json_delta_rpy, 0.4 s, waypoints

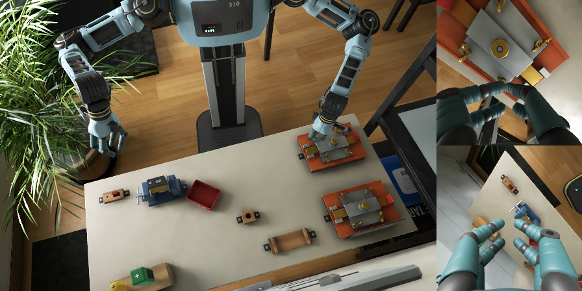R 492 -394 330, 31 -12 -94, -75 58 -32, 14, tips 19 -15 131, 19 15 131, -19 15 131, -19 -15 131. L 418 319 83, 0 0 -100, 77 -64 0, 0, tips 1 -1 132, 19 -13 105, -19 -13 105, -19 13 105. Base. Camera 925 -53 1138, -44 -2 -90, 11 99 -7

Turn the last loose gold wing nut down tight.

{"right": {"position": {"x": 0.3, "y": 0.1, "z": -0.1}, "grip": 0.13, "thumb": {"thumb_x": 0.0, "thumb_y": 0.1, "thumb_z": 0.0}, "index": {"index_x": 0.0, "index_y": 0.8, "index_z": -0.3}, "middle": {"middle_x": 0.0, "middle_y": -0.1, "middle_z": 0.0}, "ring": {"ring_x": 0.0, "ring_y": -0.3, "ring_z": -0.4}}, "left": {"position": {"x": -10.2, "y": -11.4, "z": -22.0}, "thumb": {"thumb_x": -0.8, "thumb_y": 0.0, "thumb_z": -0.2}, "index": {"index_x": 0.0, "index_y": -0.6, "index_z": 0.1}, "middle": {"middle_x": 0.0, "middle_y": -0.1, "middle_z": 0.8}, "ring": {"ring_x": 0.0, "ring_y": 0.4, "ring_z": 0.8}}, "base": {"forward": 0.1, "left": 0.1, "turn_left": 0.0}}
